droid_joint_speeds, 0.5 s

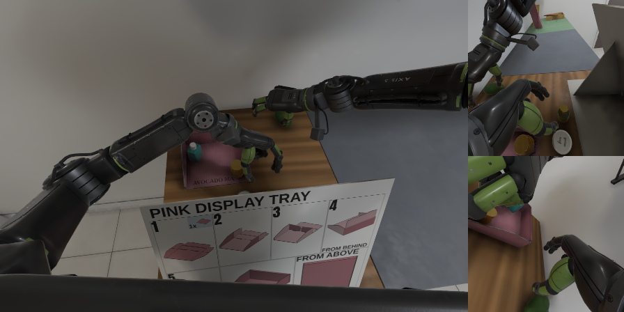R joints 103 37 -132 92 -3 9 76, 564 -94 106, 37 16 -92, 21 94 25, 76, tips 15 1 124, 24 92 125, 7 92 125, -10 40 66, -21 39 60. L joints 49 23 -59 106 77 -68 13, 361 -65 109, -41 -23 -88, -47 88 -1, 56, tips 15 -11 124, 24 -82 125, 6 -83 125, -10 -41 66, -21 -39 60. Torso joints 458. Base. Head 2 56. Camera 95 2 575, 56 2 -83, 3 -100 0

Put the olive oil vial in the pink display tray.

[-0.08, 0.04, 0.08, -0.40, -0.29, 0.67, -0.46, 0.21, 0.000, 0.000, 0.000, 0.000, 0.000, 0.000, 0.000, 0.000, 0.000, 0.000, 0.000, 0.000, 0.000, 0.000, 0.000, 0.00, 0.00, 0.00, 0.00, 0.00, 0.00, 0.00, 0.41, 0.000, 0.000, 0.000, 0.000, 0.000, 0.000, 0.000, 0.000, 0.000, 0.000, 0.000, 0.000, 0.000, 0.000, 0.000, 0.000, 0.000, 0.000, 0.000, 0.00, 0.00]
